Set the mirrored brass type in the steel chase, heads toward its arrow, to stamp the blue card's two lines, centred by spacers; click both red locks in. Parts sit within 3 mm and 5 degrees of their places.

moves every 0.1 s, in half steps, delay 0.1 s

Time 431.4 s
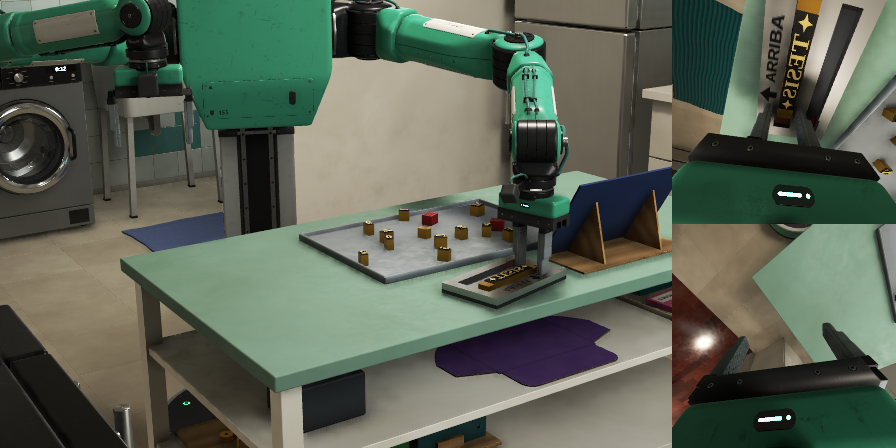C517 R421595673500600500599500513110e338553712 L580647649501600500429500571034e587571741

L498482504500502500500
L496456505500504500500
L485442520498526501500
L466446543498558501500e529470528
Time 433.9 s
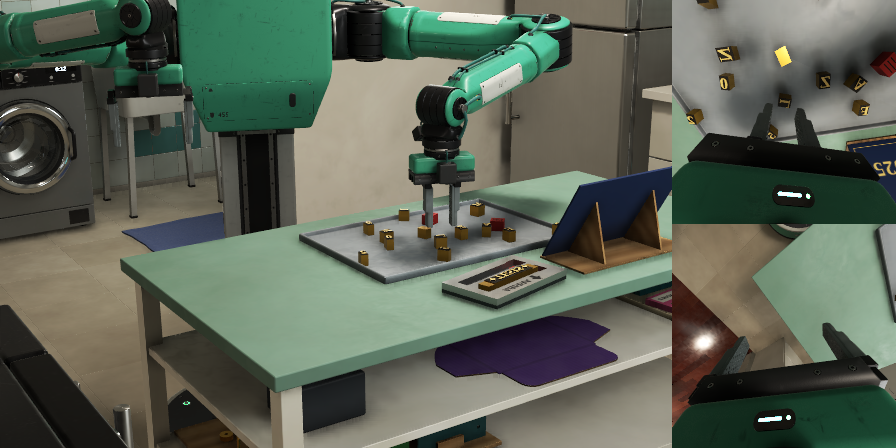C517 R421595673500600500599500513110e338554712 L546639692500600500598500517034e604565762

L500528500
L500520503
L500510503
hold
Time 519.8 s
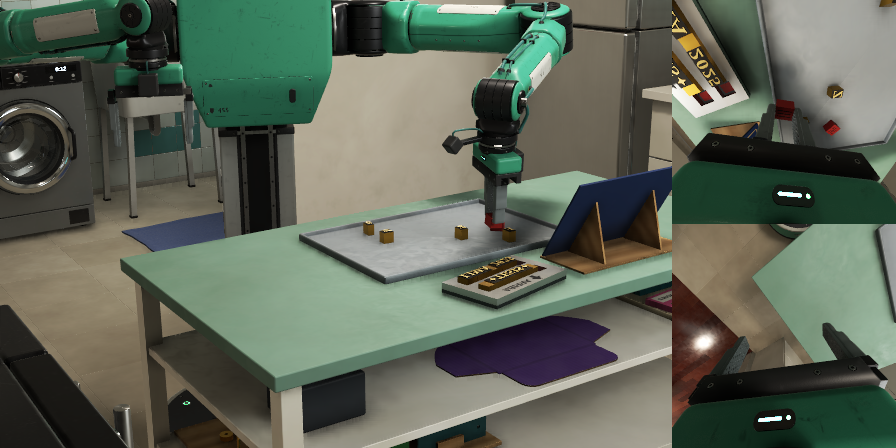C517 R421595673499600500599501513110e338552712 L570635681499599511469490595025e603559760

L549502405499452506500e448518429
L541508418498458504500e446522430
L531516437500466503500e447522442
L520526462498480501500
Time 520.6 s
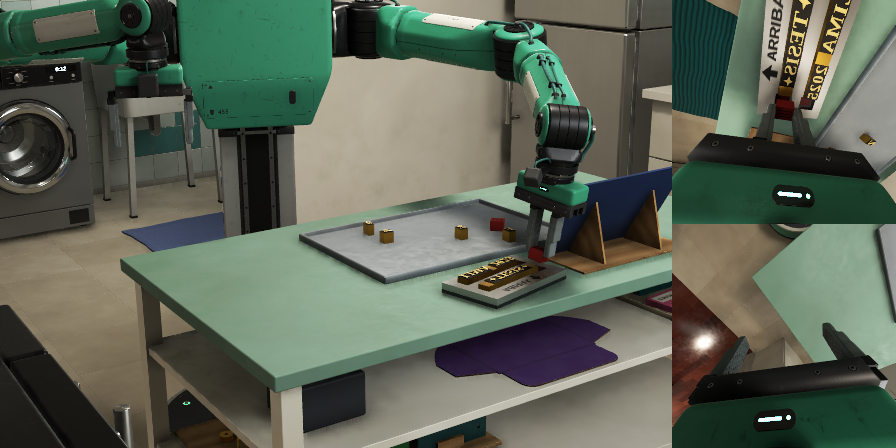C517 R421595673500600500599500513110e338552712 L584641653489599508430486570025e587566741

hold
L496504501
L493508497
L494510499
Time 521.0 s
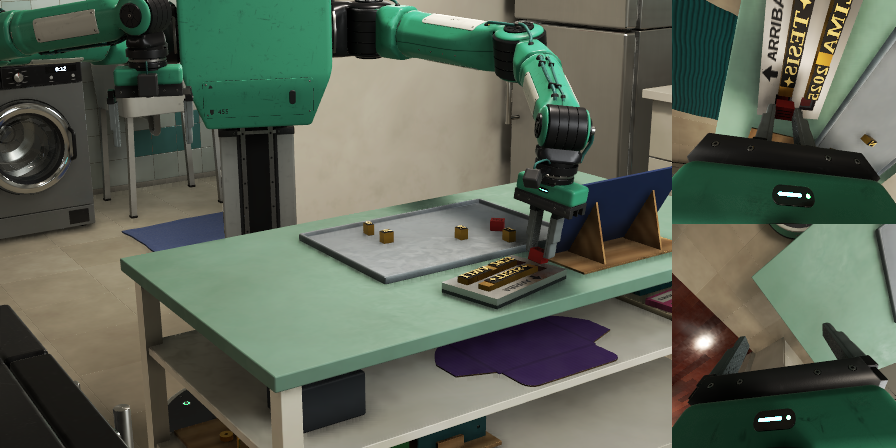C517 R421595673500600500599500513110e338552712 L584642653489599508430486570025e587566740

L497508502
L500504503
hold
L502498503
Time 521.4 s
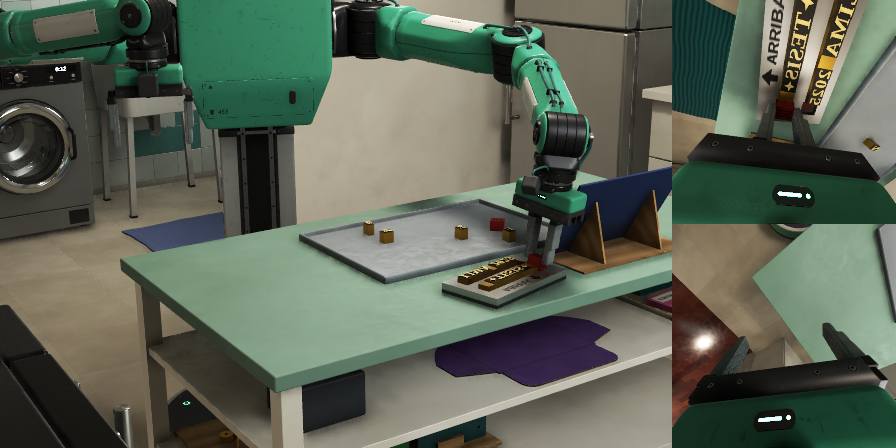C517 R421595673500600500599500513110e338552712 L583644653489599508430486570025e586568740

L504498502500500497500
L502500503500500490500
L500502503500500478500
L497506502501500473500
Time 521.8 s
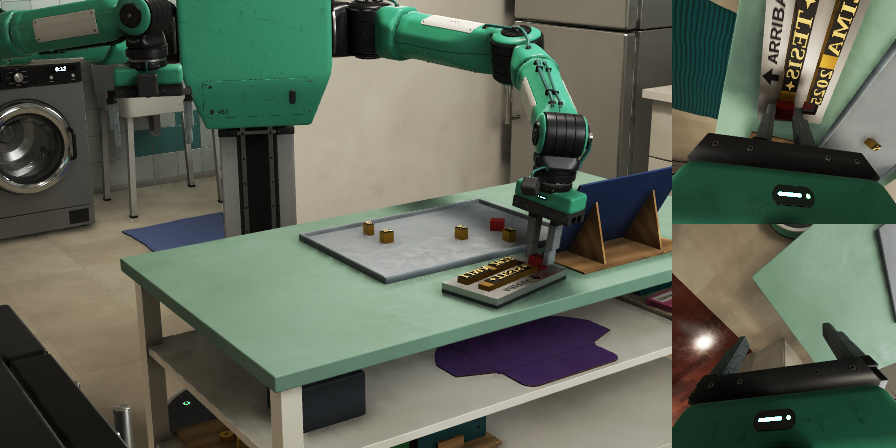C517 R420595673500600500599500513110e337552712 L584644653492599509430488570025e586567739

L497510502500500476500
L498506501500500486500
hold
hold
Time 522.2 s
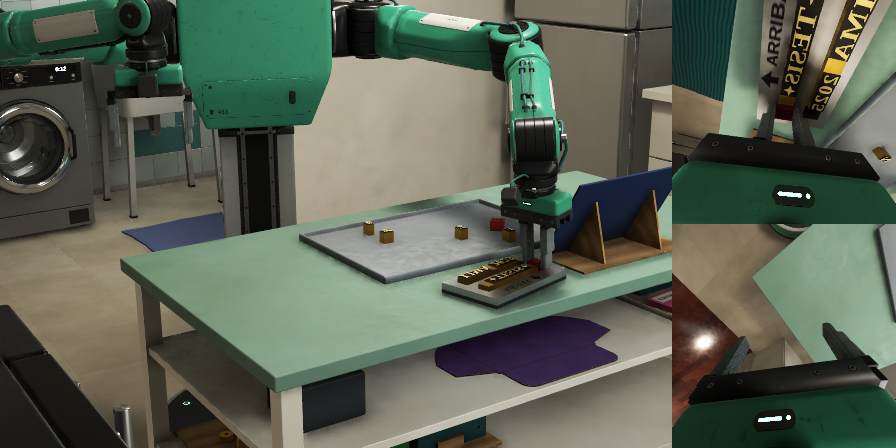C517 R421595673500600500599500513110e338552712 L583646653508599509429500571025e585566738

L500506503
L500514503
L500518503
L500524503
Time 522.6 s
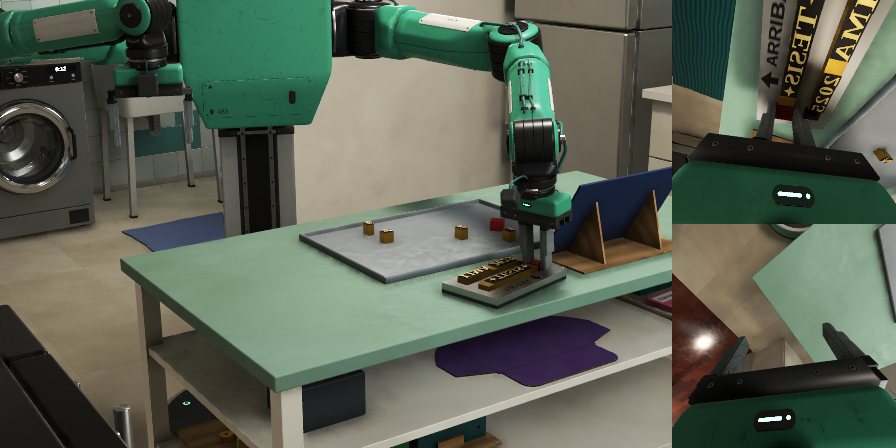C517 R420595673500600500599500513110e338552712 L583646653509599508429500570025e585566738

L500526503
L500522503
L500512503
L500502503
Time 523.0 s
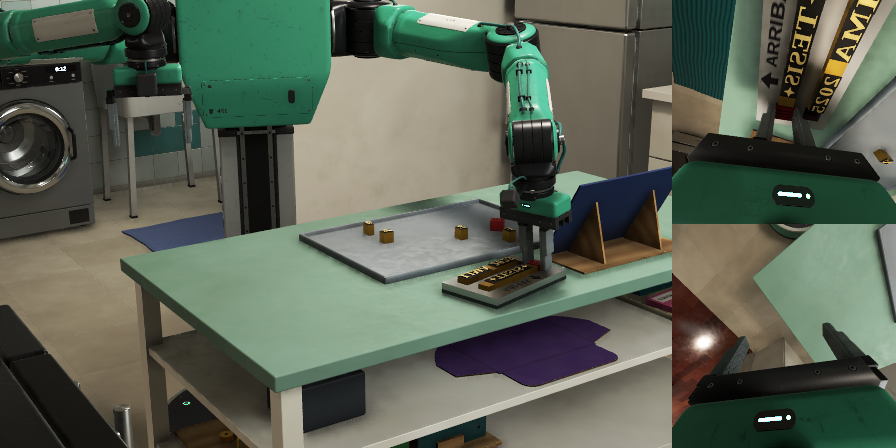C517 R420595673500600500599500513110e338552712 L583647653509599508429501570025e584567738

L500494503
L500488503
Le493494490
hold
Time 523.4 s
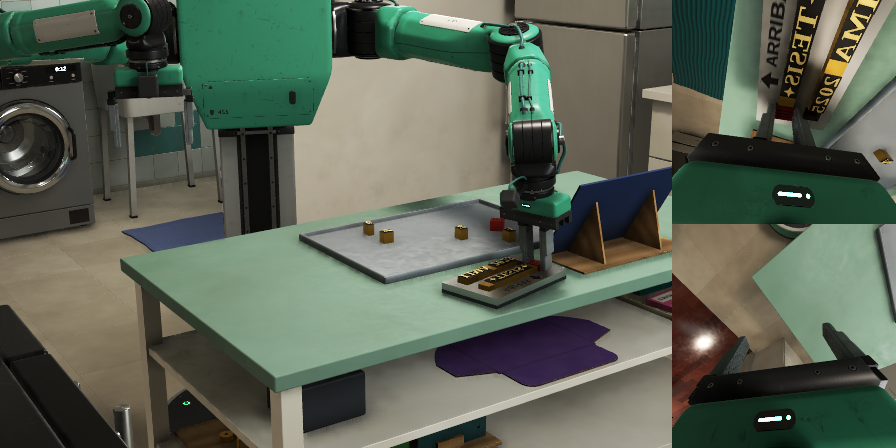C517 R421595673499600500599500513110e338552712 L583647653509599508429501570025e585566739

hold
hold
L500488503500502500510
L498488501500502500509
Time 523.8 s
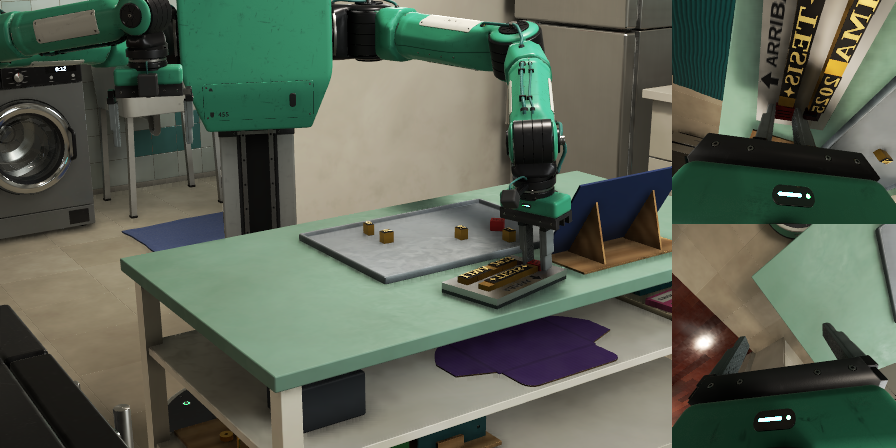C517 R421595673499600500599501513110e338553712 L583647653509599508429500570025e585565738

L498492501501500502500
hold
L500500503
hold
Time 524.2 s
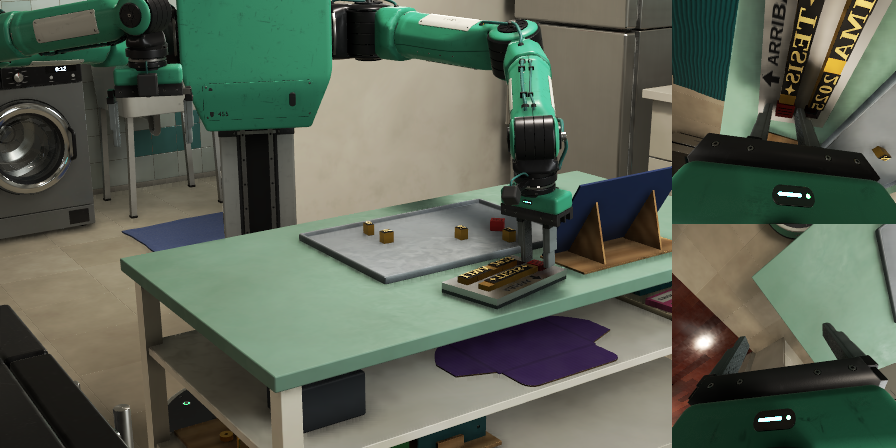C517 R420595673500600500599500513110e338553712 L583645653508599509429500570034e585565738

L498492504
L498470504500502500500
L499448508500506500500
L498430528498530501500
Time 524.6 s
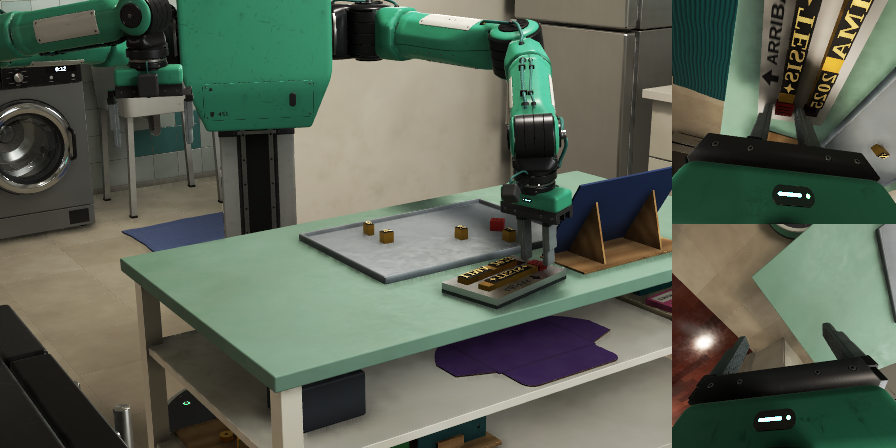C517 R421595673500600500599500513110e338553712 L583643653508599509430500571034e585564739

L493428553498556501500e548456555
L493446571497574502500e555466564
L490472577498586504500e552484568
L492492579501590504500e549500573
